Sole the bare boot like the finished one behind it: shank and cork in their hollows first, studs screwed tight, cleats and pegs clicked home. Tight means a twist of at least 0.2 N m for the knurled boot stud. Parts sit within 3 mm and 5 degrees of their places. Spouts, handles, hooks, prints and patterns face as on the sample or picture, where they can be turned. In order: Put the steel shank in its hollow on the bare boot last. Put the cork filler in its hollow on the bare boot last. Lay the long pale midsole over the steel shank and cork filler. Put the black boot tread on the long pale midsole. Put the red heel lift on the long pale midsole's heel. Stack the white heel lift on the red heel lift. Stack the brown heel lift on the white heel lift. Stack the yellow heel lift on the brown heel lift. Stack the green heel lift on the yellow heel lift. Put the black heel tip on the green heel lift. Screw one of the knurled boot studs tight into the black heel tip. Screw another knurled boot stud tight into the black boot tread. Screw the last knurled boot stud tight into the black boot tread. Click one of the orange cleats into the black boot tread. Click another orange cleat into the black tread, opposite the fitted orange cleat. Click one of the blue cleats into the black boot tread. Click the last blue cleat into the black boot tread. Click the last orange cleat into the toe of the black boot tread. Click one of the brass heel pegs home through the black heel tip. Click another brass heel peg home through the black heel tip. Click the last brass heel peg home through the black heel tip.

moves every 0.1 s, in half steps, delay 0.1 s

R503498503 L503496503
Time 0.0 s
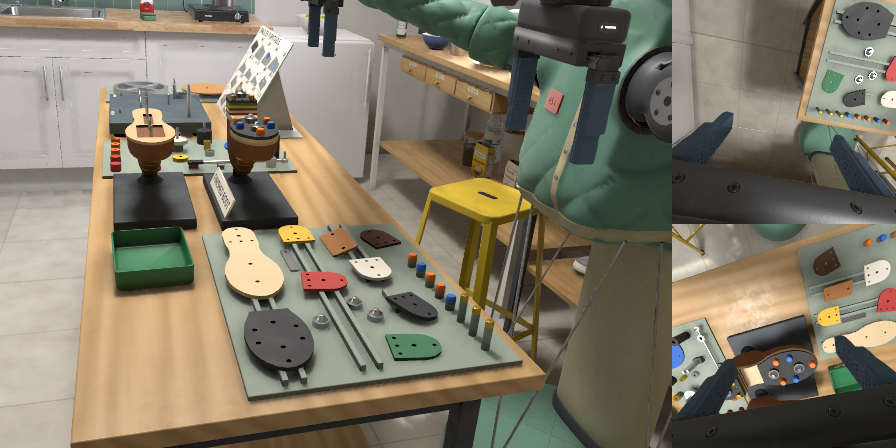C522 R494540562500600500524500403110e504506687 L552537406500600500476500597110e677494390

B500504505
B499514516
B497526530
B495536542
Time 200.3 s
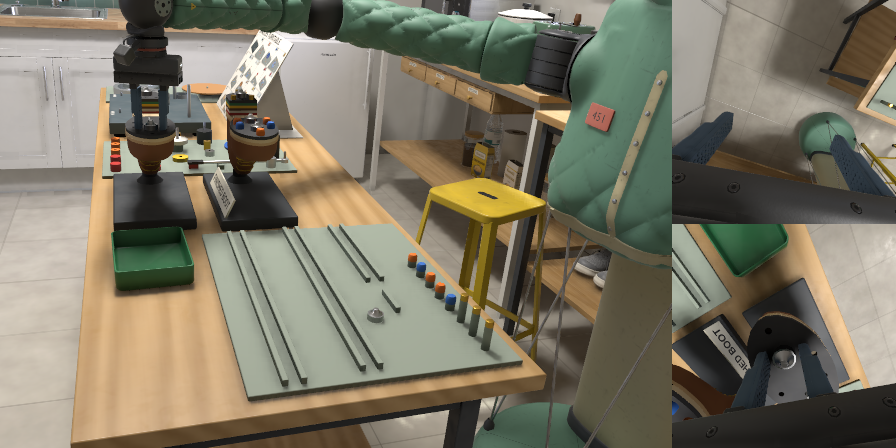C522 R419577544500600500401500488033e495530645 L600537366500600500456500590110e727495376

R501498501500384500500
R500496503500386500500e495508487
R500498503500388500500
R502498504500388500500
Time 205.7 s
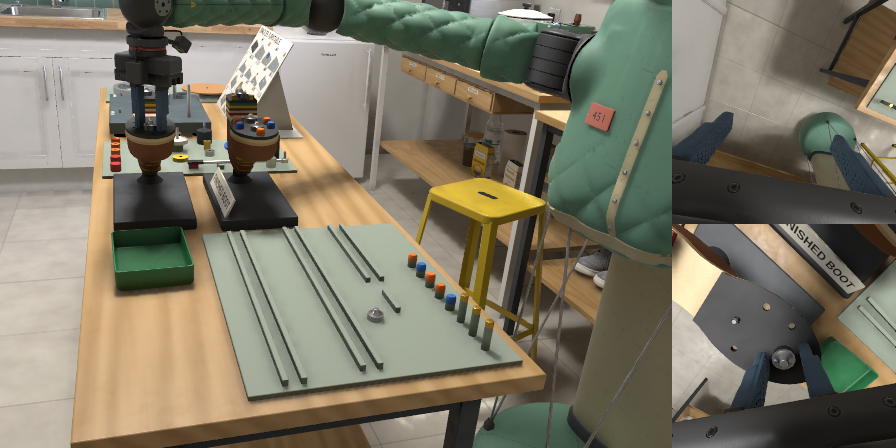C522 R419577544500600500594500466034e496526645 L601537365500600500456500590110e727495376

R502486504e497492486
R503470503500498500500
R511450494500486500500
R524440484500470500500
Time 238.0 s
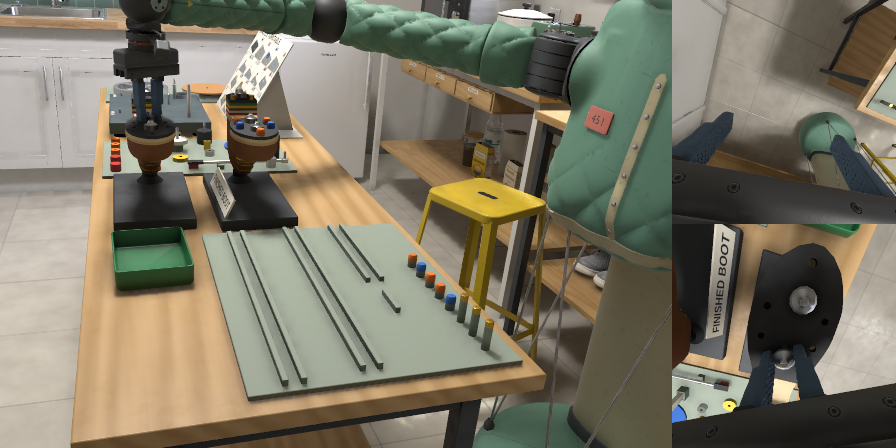C522 R415577558500600500424500435022e498533654 L601537366500600500456500590110e727496376

R501496501500612500500
R501496501500612500500
R501496501500610500500e497498489
R501496501500612500500
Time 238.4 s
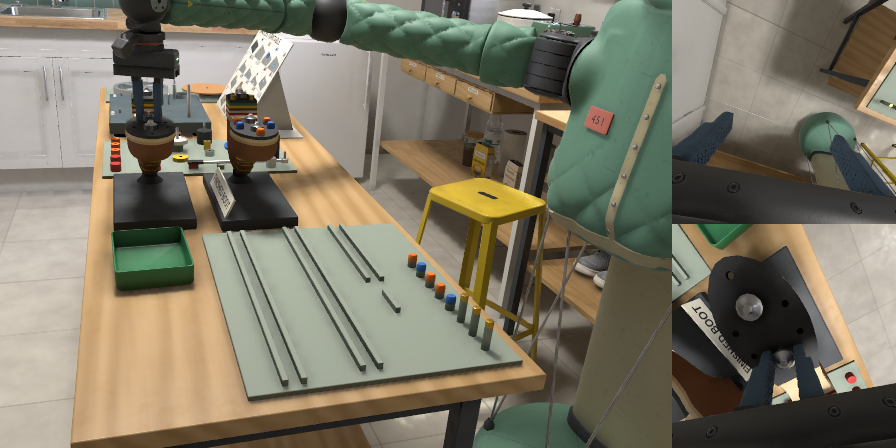C522 R415577558500600500401500511022e498532654 L601537366500600500456500590110e727496376

R501496501500614500500
R501496501500614500500
R501496501500612500500e497496489
R501496501500614500500
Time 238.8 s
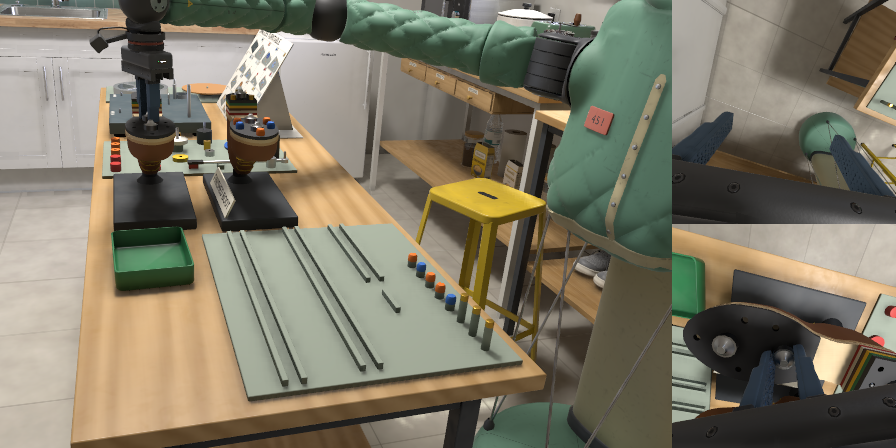C522 R415577558500600500448500585022e498531654 L600537366500600500456500590110e727496376

R501496501500614500500
R501496501500614500500
R501496501500612500500e495498487
R501496501500612500500
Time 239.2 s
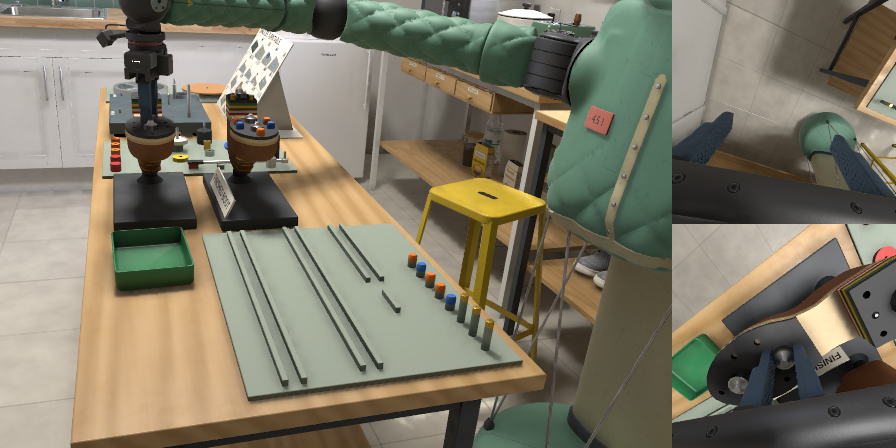C522 R415577558500600500526500597022e499530654 L600537366500600500456500590110e727495376

R501496501500614500500
R501496501500612500500e495498487
R501496501500612500500
R501496501500612500500
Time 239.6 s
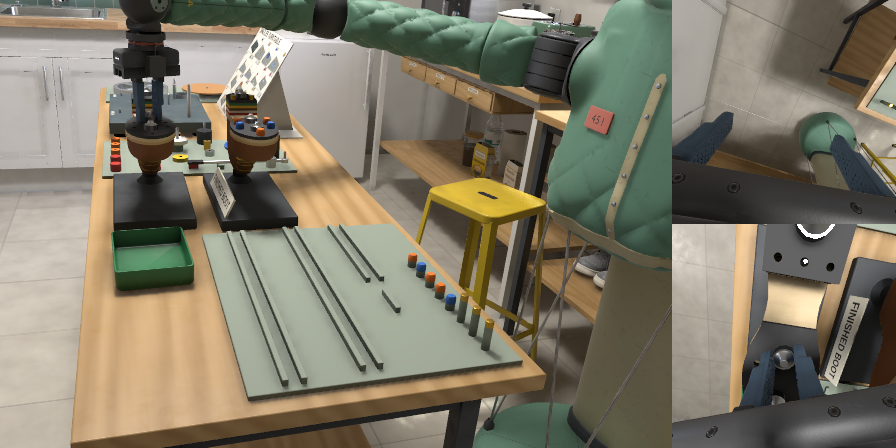C522 R415577558500600500583500556022e499530654 L601537366500600500456500590110e727495376

R501496501500612500500e494494483
R501496501500602500500
R501496501500586500511
R501496501500552500500
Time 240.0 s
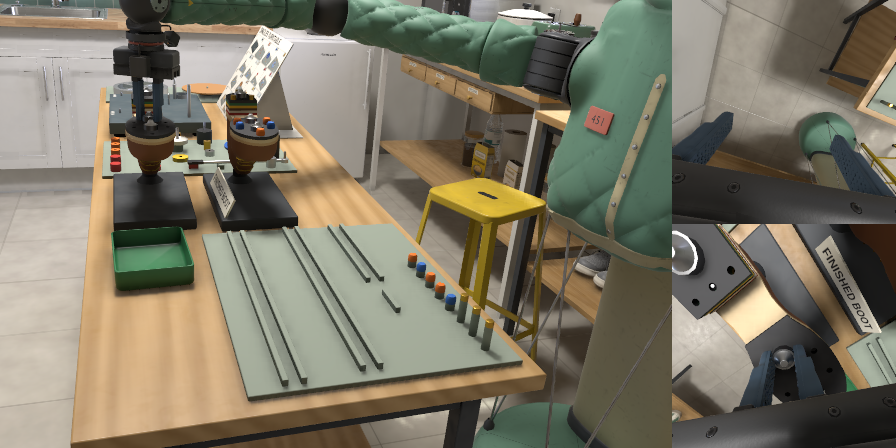C522 R415577558500600500596500473022e499528654 L601537366500600500456500590110e727496376

hold
hold
hold
hold
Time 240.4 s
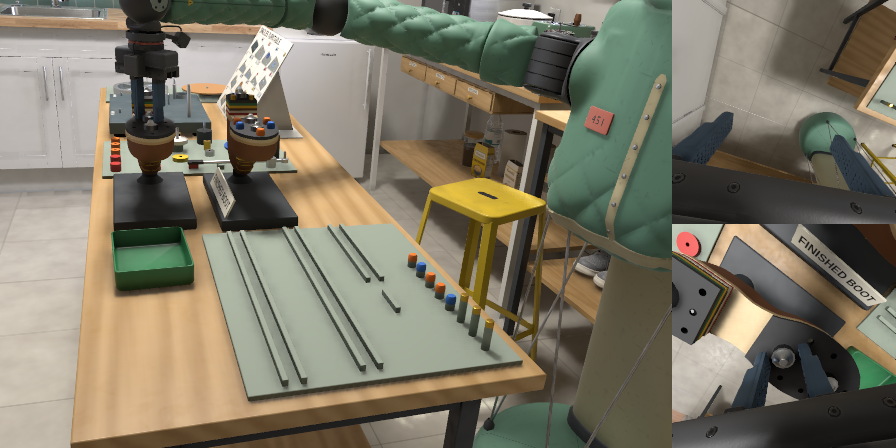C522 R415577558500600500591500459033e499528654 L601537366500600500456500590110e727496376

R502498504500466500500
R502498504500430500500
R503498503500404500500
R501498501500392500500e494504486
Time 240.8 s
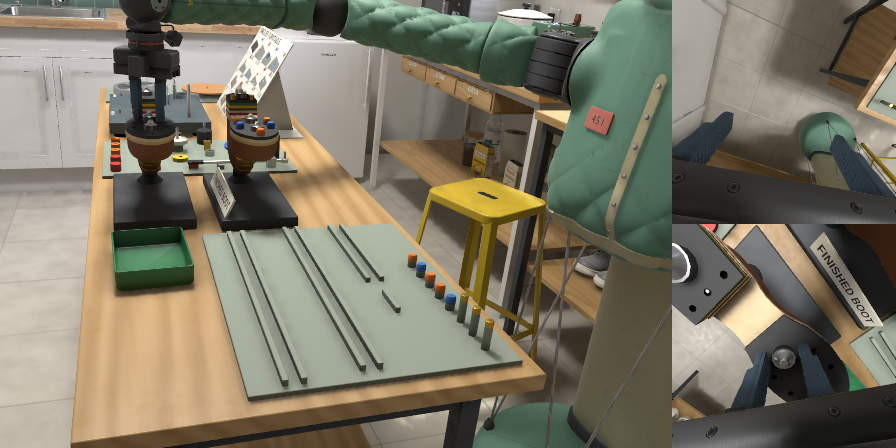C522 R415577558500600500600500500033e499529654 L601537366500600500456500590110e727496376

R501498501500386500500
R500496503500388500500
R502498504500386500500
R502498504500386500500e495506490
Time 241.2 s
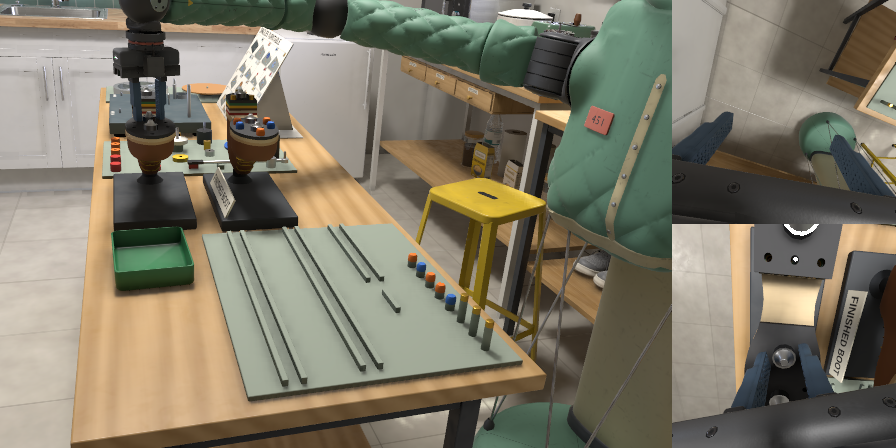C522 R415577558500600500575500566033e499530654 L601537366500600500456500590110e727496376

R501498501500386500500
R501496501500384500500
R501498501500388500500
R500498503499388501500e494502486
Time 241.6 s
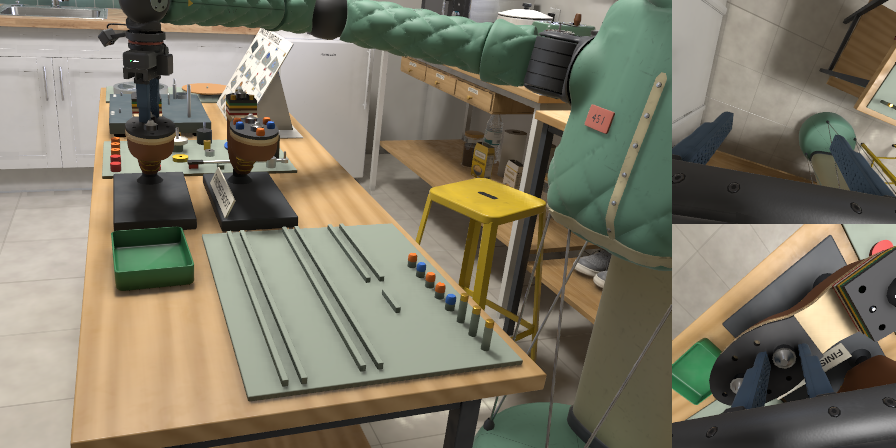C522 R415577558500600500502500600033e498530654 L601537366500600500456500590110e727495376

R500498503497386500500
R503496503500388500500
R503496503500384500500
R501500501500384500500
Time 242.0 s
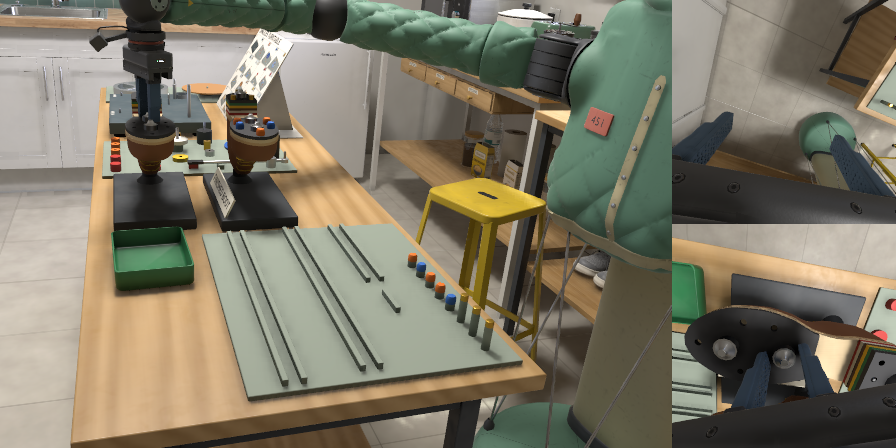C522 R415577558500600500421500562033e498531654 L601537366500600500456500590110e727496376

R500500503500388500500e492504485
R501498501500386500500
R503496503499386501500
R502498504500388500500
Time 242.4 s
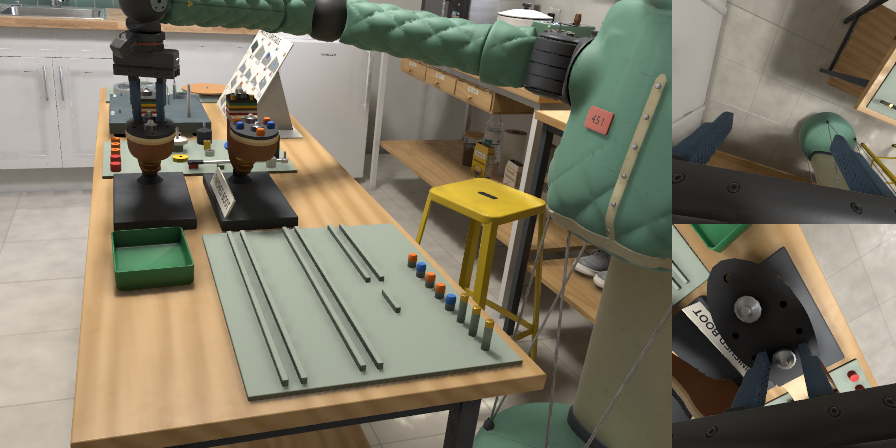C522 R415577558500600500401500485033e498532654 L601537366500600500456500590110e727496376

R500496503500386500500e495502487
R501498501500388500500
R501498501500386500500
R500498503500386500500
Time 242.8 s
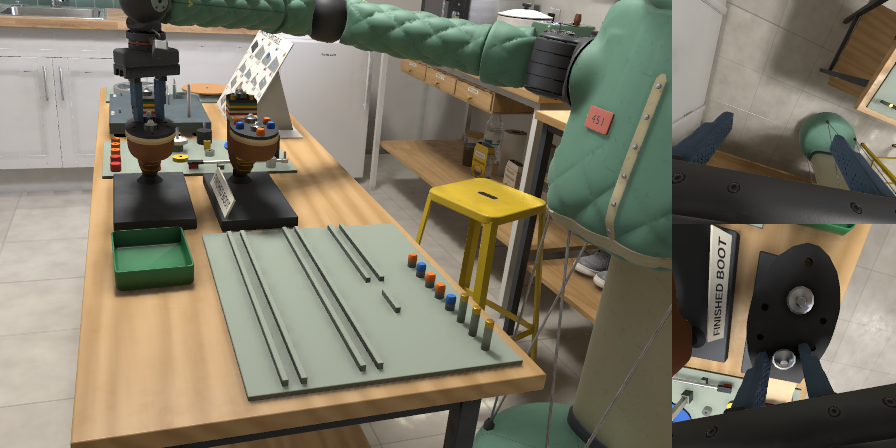C522 R415577558500600500436500423033e498532654 L601537366500600500456500590110e727495376

R500496503500398500500
R503498503500416500480e494498486
R503498503500448500500
hold
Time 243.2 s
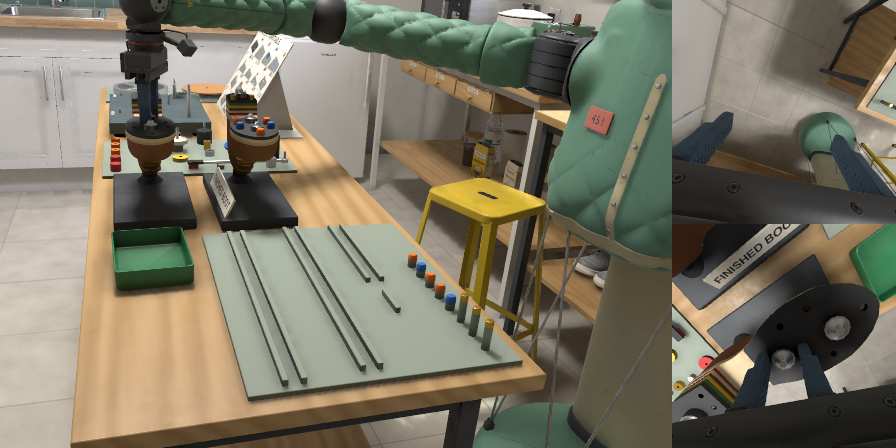C522 R415577558500600500501500400024e498533654 L600537366500600500456500590110e727495376

hold
R501496501500500500500
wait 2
R501496501500534500500
R501496501500572500500
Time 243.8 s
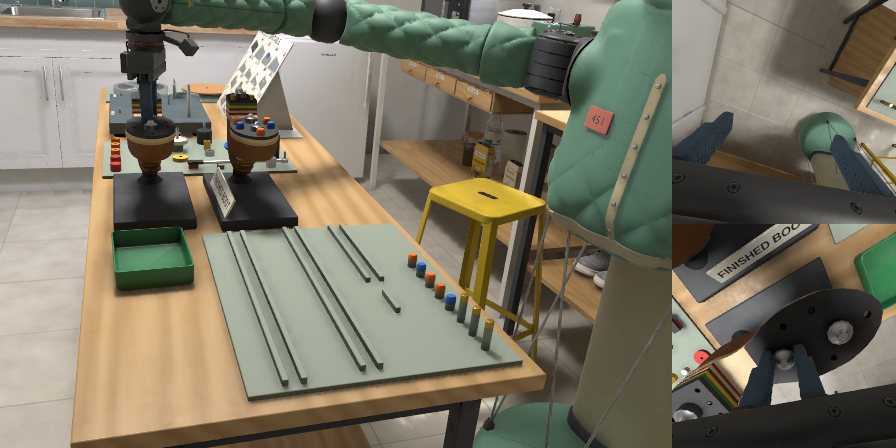C522 R415577558500600500494500400024e498533654 L601537366500600500456500590110e727495376

R501496501500596500500
R501496501500608500500
R501496501500616500500e497498489
R501496501500616500500
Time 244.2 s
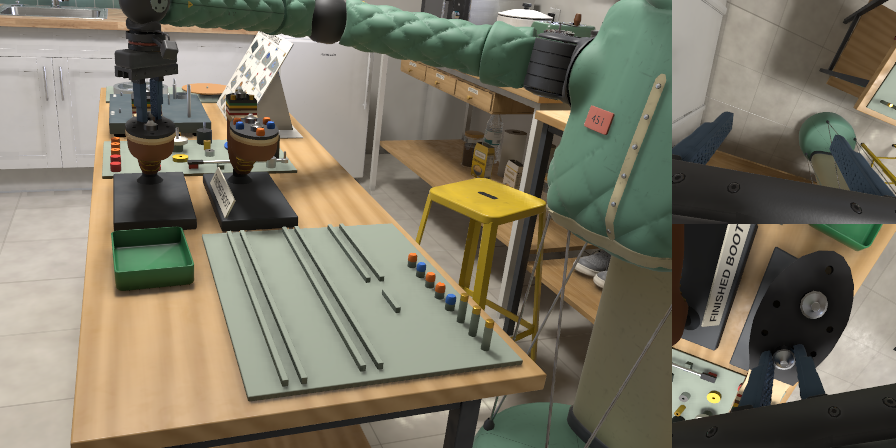C522 R415577558500600500427500431024e498533654 L600537366500600500456500590110e727496376

R501496501500616500500
R501496501500614500500
R501496501500614500500e497498489
R503496503500616500500
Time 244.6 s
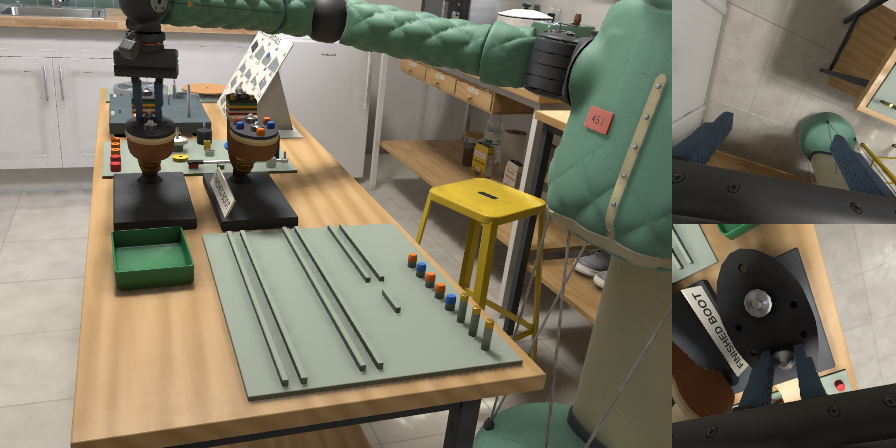C522 R415577558500600500400500507024e498532654 L600537366500600500456500590110e727496376

R503496503500618500500
R503496503500614500500e495498487
R501496501500616500500
R501496501500616500500
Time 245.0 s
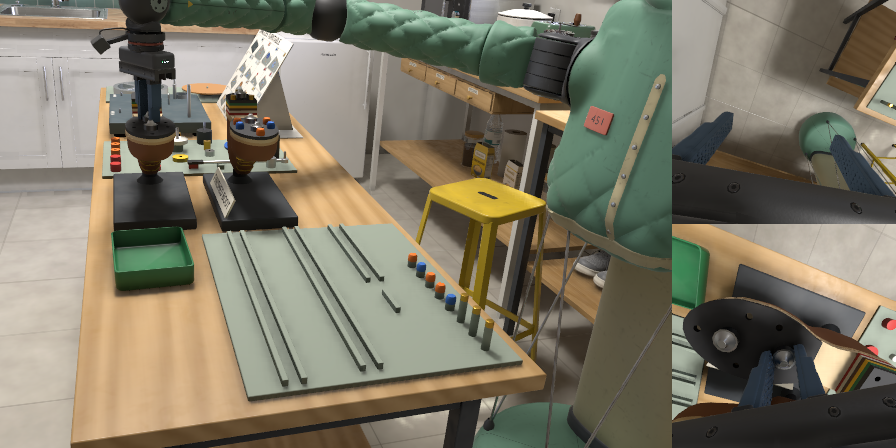C522 R415577558500600500438500579024e498531654 L600537366500600500456500590110e727496376

R501496501500616500500
R503496503500612500500e495496487
R503496503500614500500
R501496501500616500500
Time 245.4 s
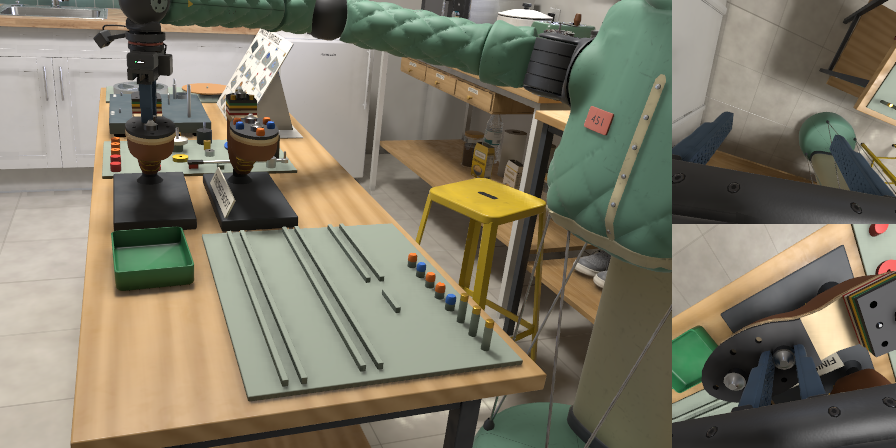C522 R415577558500600500516500599023e499530654 L601537366500600500456500590110e727496376

R501496501500616500500
R501496501500614500500e497496489
R501496501500606500500
R500496503500590500500
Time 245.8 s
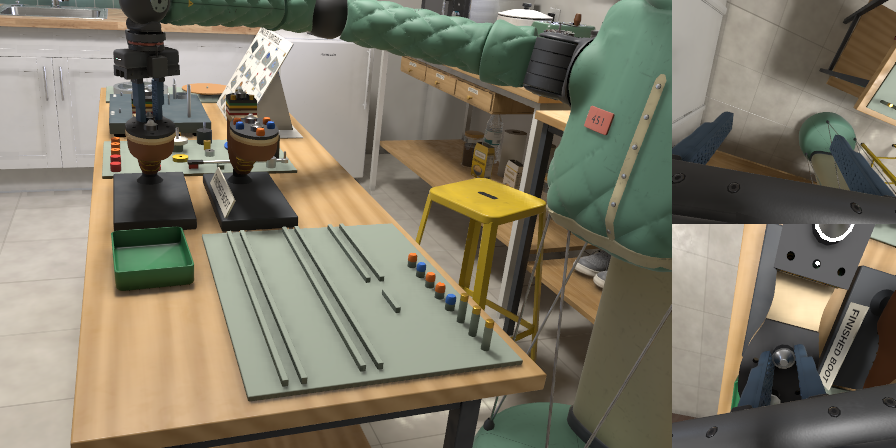C522 R415577558500600500582500557025e499529654 L601537366500600500456500590110e727495376

R500498503500554500500
hold
hold
hold
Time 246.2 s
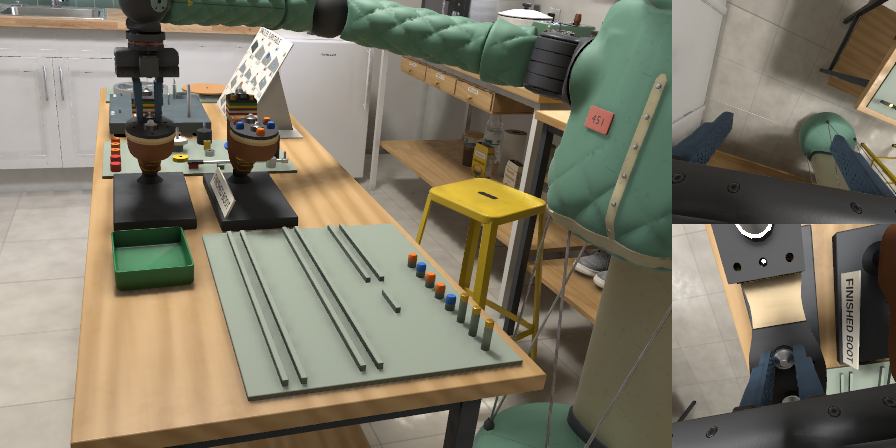C522 R415577558500600500593500536022e499529654 L601537366500600500456500590110e727495376

R501498501500518500500
R501498501500538500500
R501498501499554501500
R502498504499562501500e497496492
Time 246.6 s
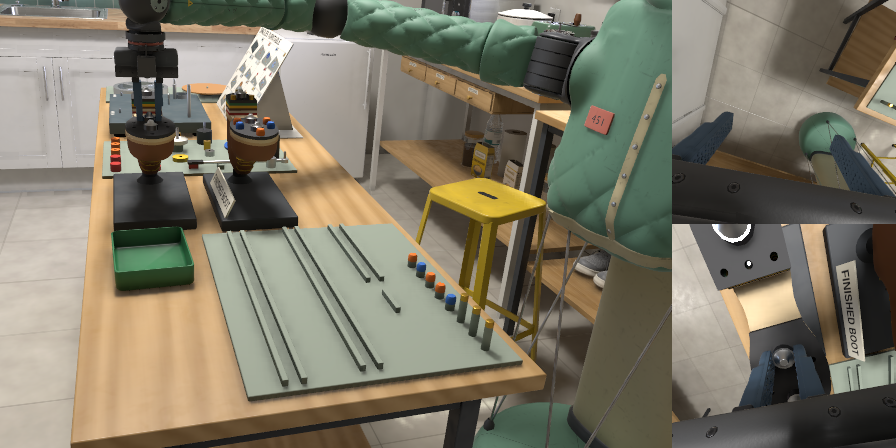C522 R415577558500600500598500520023e499529653 L601537366500600500456500590110e727495376

R502498504499564499500
R502498504499562499500
R503498503500556500500
R503496503500548500500
